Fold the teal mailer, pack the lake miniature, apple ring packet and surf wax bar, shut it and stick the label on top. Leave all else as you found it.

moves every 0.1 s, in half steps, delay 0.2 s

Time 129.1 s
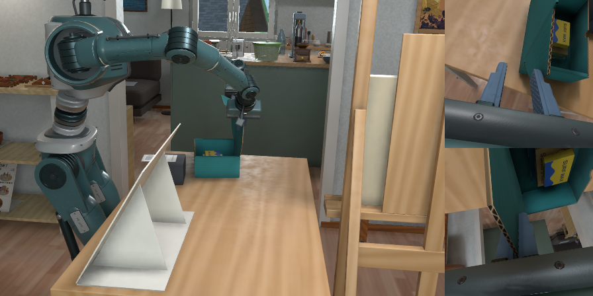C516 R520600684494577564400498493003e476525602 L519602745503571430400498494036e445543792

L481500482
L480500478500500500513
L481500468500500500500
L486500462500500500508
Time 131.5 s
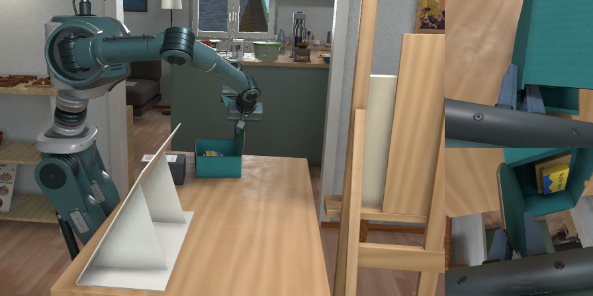C516 R522600670495577564400498494016e473524591 L517602722502571429400498495007e448543789

R538502445e495532482
R560504471e510538518
R548504490
hold
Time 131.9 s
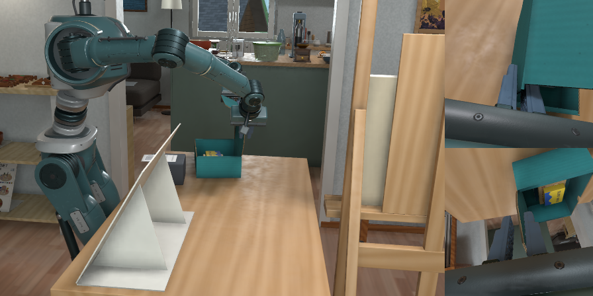C516 R527600657495577564400498494016e472529587 L517601722503571430400498494007e448543789

hold
hold
R499502524500498503500
R497502544500498506506
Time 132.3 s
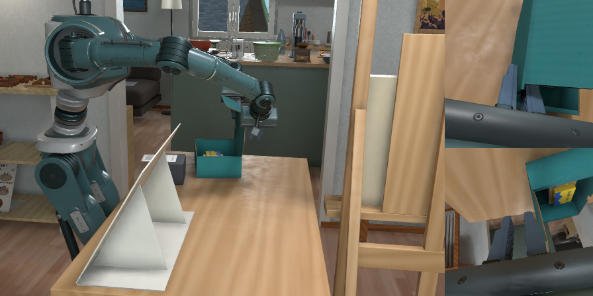C516 R531600656495577564400498494016e472530589 L517602722503571429400498494007e448543789

R487500537
R479498513499500501515
R476498499500500500500
R475498501500498500513
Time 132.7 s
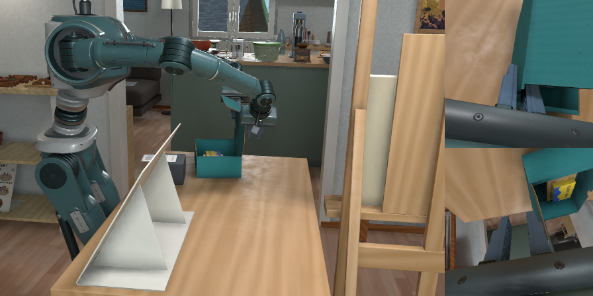C516 R529600662492577564400495493026e473530592 L517602722503571429400498494007e448543789

R476498505
R479498508500500500514
R478498515
R477498522501500501513
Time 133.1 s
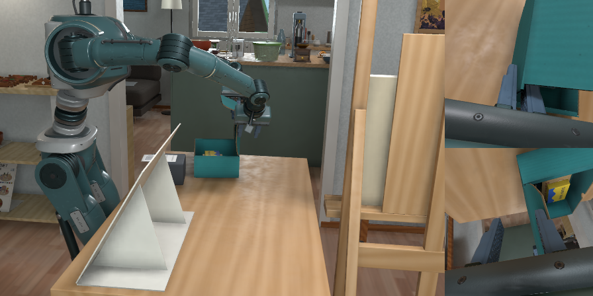C516 R525600662492577564400496493047e472528589 L516601722501571429400498496007e449543789

R478498532
R481498537501500501507
R487498543500500500500
R491498547500500500489
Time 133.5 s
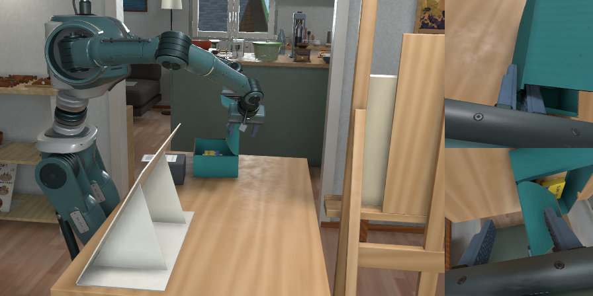C516 R521600667492577564400495493068e472526590 L516601723501571429400498496007e449543789

R494498547e509494531
R496498545501500501483e509494534
R497500541
R501500534500500500487
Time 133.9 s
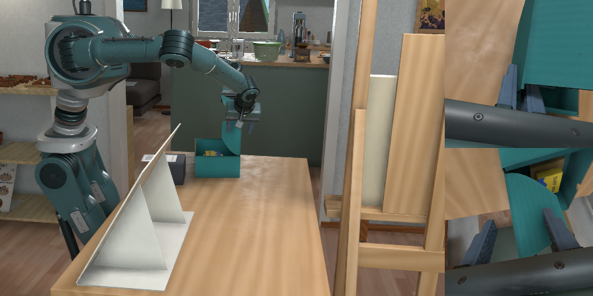C516 R519600676492577564400495493054e474525596 L517602723502571429400498495007e448543789

R502500524
R505500518500502500485
R506502514
R505502510500500500490
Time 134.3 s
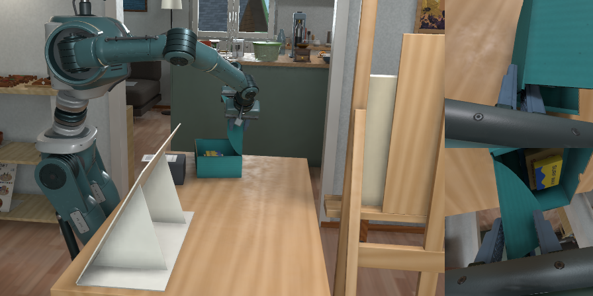C516 R518600683491577563400495492033e476525600 L517602723503571430400498494007e448543789

R507502507501500499488
R507502504500500500490
R509502503501500501493
R508502500501500501495
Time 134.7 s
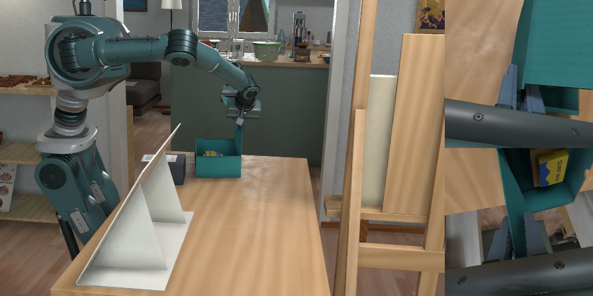C516 R520600684492577564400496493011e476526602 L517602723502571430400498495007e448543789

hold
hold
hold
R503502500500502500500 L497500497500498503505
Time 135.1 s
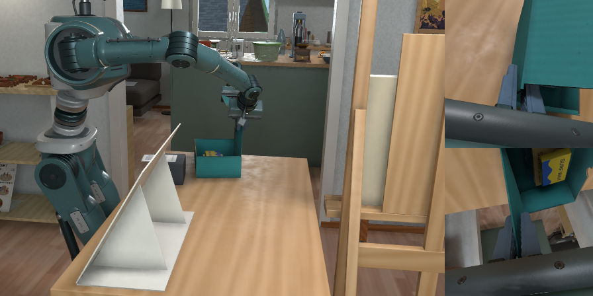C516 R521600685491576564400495492008e476527603 L517602723502571429400498494007e448543789

R500502500500500497500 L496500496500494503500
R489502500501502484500 L487502496500496489500
R477504498502502472500 L477502498501498473496
R474504498503502470504 L474502498503500470500
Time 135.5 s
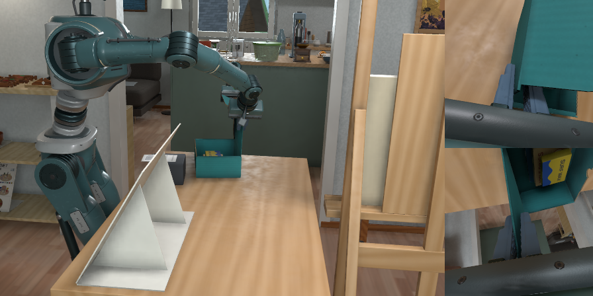C516 R520600685494576564400500491007e476526601 L516602722505571430400500492012e447543791

R480504498502502474500 L477502498502500474500
R486504498501502479500 L483504498501500479500
R483504498501502479497 L484504499501500479500
R484504499502500480500 L484506499501500479500e472496518
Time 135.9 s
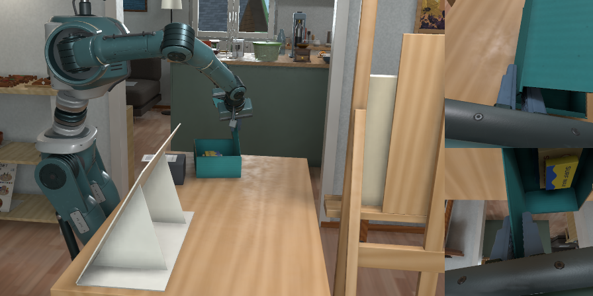C516 R516600684509575565402519491012e474521596 L511602722519569431402519492008e439543797

R484504499502500480500 L483506500502498477500
R484506499502500477500 L484506502504498479500
R484506499502502477500 L484508499502500480500
R484506499501500479500 L486508500501500479500
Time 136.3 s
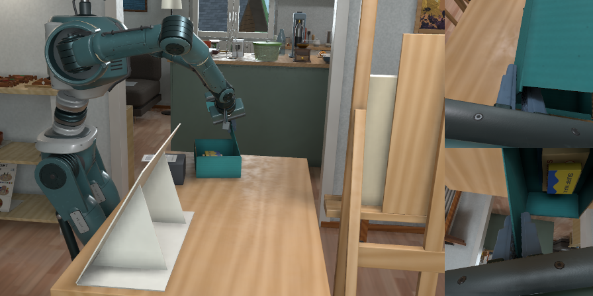C516 R512602684520572566406534492009e473516596 L508603721530567432406534492008e433543800

R484508499501500479500 L486508500501500479500
R484508499501500479500 L486508500502500477500
R487508499502502480500e502490521 L487508499501498479500
R493504499501500487500 L492506500501498487500
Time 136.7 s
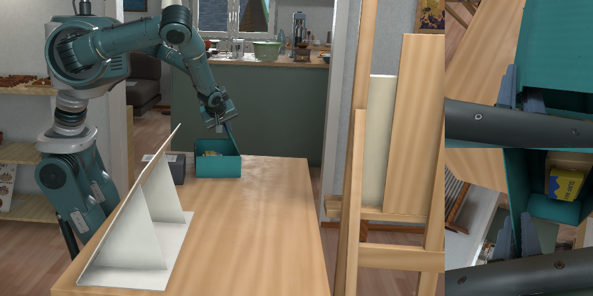C516 R509603684531567567413548492008e473510602 L505604721539562432412548493008e428544802

hold
hold
hold
hold
R494504500503502491500e501506499 L494504500500500492500
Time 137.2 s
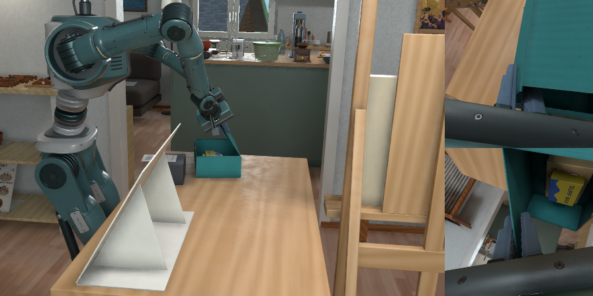C516 R508604684534565567415553492008e473510602 L503605721543561433415552493008e427543803

R489508497502502483500e504516496 L490510499501500482500
R484510496502500477500e504518493 L486512500502500477500
R487510499502500477500e505524494 L487512502502498477500
R487512499501500479500e505528494 L490514502502498477500
